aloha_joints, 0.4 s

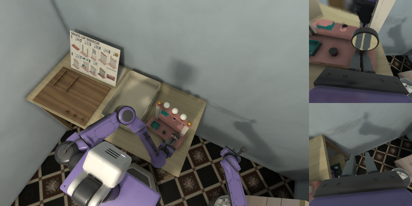R joints 84 89 81 115 -120 -51 -110, 553 -440 925, 70 -12 -71, -17 -98 -1, 30. L joints 91 -14 51 98 -2 99 101, 450 -118 832, 86 -11 -50, -12 -99 0, 11. Torso joints 747. Base. Camera 123 -107 1935, 41 19 -89, 50 -87 4
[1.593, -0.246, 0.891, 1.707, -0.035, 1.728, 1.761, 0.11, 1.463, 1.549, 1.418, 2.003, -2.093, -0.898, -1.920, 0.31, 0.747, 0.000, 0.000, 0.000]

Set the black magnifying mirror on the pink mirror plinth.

[1.550, -0.238, 0.890, 1.686, -0.073, 1.736, 1.744, 0.00, 1.459, 1.546, 1.415, 1.999, -2.102, -0.892, -1.916, 0.31, 0.750, 0.000, 0.000, 0.000]
